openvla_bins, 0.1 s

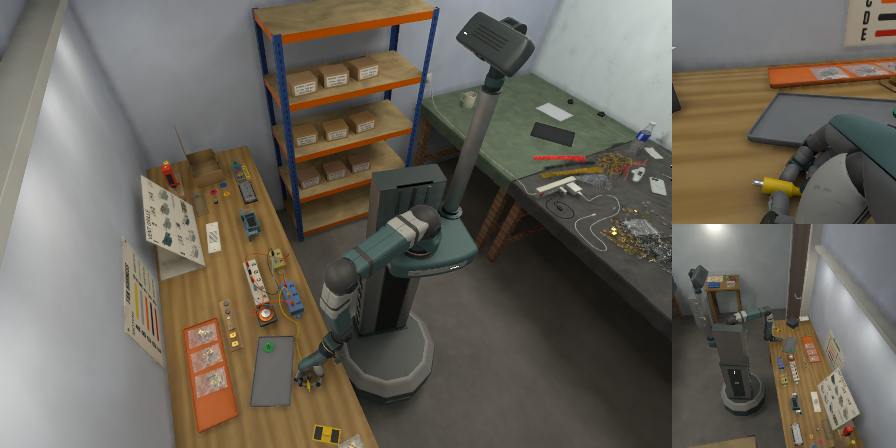R -98 582 1242, -3 100 9, -100 -3 4, 2, tips 18 34 105, 19 58 107, 6 44 68. Base. Camera 1311, 0 -67 -75

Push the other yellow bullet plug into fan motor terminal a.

128 126 126 128 128 128 0 128 128 128 128 128 128 128 128 127 128 128 128
